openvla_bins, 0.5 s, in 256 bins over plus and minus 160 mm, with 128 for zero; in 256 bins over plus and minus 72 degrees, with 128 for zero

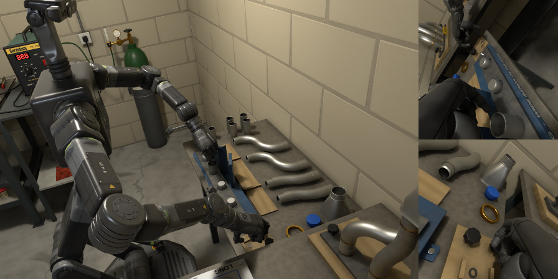R 139 319 1023, 20 82 54, 96 -27 4, 33, tips 16 13 112, 16 80 112, 6 44 74, -10 40 66, -21 39 60. L 7 84 1316, 40 74 54, -30 -45 84, 28, tips 15 -16 124, 15 -76 125, 6 -44 65, -10 -42 58, -22 -41 52. Base. Camera 876, -13 -83 -53

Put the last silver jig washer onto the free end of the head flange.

125 139 134 127 128 134 28 129 137 128 129 120 128 128 128 128 128 128 128 128 128 128 109 63 159 128 125 126 85 128 128 128 128 128 128 128 128 132 128 129 132 128 129 132 128 128 128
